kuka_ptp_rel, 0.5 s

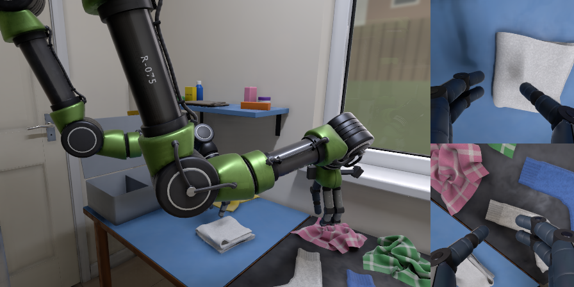R joints 30 9 97 41 -89 109, 526 -390 147, 9 0 -100, -70 -71 -7, 35, tips 0 -26 146, 12 26 147, -12 25 147. L joints -28 13 79 39 -80 105, 482 -66 71, 0 -1 -100, -17 -98 1, 46, tips 0 32 146, 12 -31 147, -12 -31 147. Torso joints 713. Base. Camera -126 -588 467, 74 64 -22, 65 -76 1

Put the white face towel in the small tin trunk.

R: GRIP(34.8)
L: PTP_REL {A1 0.77, A2 -0.01, A3 -2.35, A4 2.07, A5 1.59, A6 -2.40}
